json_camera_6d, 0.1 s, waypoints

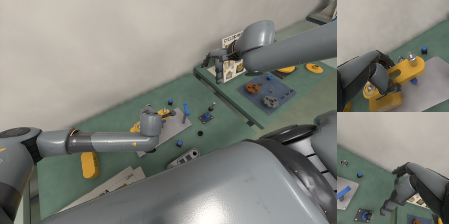R 196 -181 548, 0 53 85, -34 -80 49, 96, tips 17 -13 122, 29 106 123, 6 107 125, -13 40 67. L -78 37 628, 13 43 89, 55 72 -43, 51, tips 17 -12 124, 27 -79 124, 6 -80 125, -14 -43 56. Base. Camera 713, 0 -53 -85
{"right": {"position": [0.196, -0.181, 0.548], "rotation": [-0.940, 0.291, -0.180, -0.342, -0.799, 0.494], "gripper": 0.096, "thumb": [0.017, -0.013, 0.122], "index": [0.029, 0.106, 0.123], "middle": [0.006, 0.107, 0.125], "ring": [-0.013, 0.040, 0.067]}, "left": {"position": [-0.078, 0.037, 0.628], "rotation": [0.824, -0.546, 0.150, 0.552, 0.716, -0.427], "gripper": 0.051, "thumb": [0.017, -0.012, 0.124], "index": [0.027, -0.079, 0.124], "middle": [0.006, -0.080, 0.125], "ring": [-0.014, -0.043, 0.056]}, "base": [0.000, 0.000, 0.000]}

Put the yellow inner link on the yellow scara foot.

{"right": {"position": [0.195, -0.180, 0.549], "rotation": [-0.940, 0.291, -0.180, -0.342, -0.799, 0.494], "gripper": 0.096, "thumb": [0.017, -0.013, 0.122], "index": [0.029, 0.106, 0.124], "middle": [0.006, 0.107, 0.125], "ring": [-0.013, 0.040, 0.067]}, "left": {"position": [-0.078, 0.034, 0.623], "rotation": [0.832, -0.537, 0.141, 0.539, 0.722, -0.434], "gripper": 0.057, "thumb": [0.016, -0.008, 0.123], "index": [0.027, -0.084, 0.124], "middle": [0.006, -0.084, 0.125], "ring": [-0.013, -0.043, 0.056]}, "base": [0.000, 0.000, 0.000]}
